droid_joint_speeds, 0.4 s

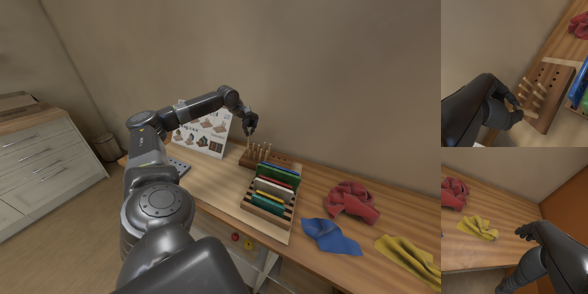R joints 111 49 -92 108 -106 79 -119, 502 -189 312, 0 0 -100, 100 0 0, 96, tips 15 -12 123, 21 106 124, 4 106 125, -13 107 122, -28 104 102. L joints 71 87 -60 92 87 -60 4, 463 532 247, 6 0 -100, -100 1 -6, 0, tips 17 -36 124, 16 -57 126, 7 -46 63, -10 -43 56, -22 -42 51. Torso joints 325. Base. Head 60 36. Camera 45 78 612, 40 70 -59, 86 -51 -2

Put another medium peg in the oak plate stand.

[0.00, 0.00, 0.00, 0.00, 0.00, 0.00, 0.00, 0.00, 0.000, 0.000, 0.000, 0.000, 0.000, 0.000, 0.000, 0.000, 0.000, 0.000, 0.000, 0.000, 0.000, 0.000, 0.000, 0.31, -0.68, -0.06, -0.47, -0.13, -0.24, -0.18, 1.00, 0.000, 0.000, 0.000, 0.000, 0.000, 0.000, 0.000, 0.000, 0.000, 0.000, 0.000, 0.000, 0.000, 0.000, 0.000, 0.001, 0.000, 0.000, 0.000, 0.00, 0.00]
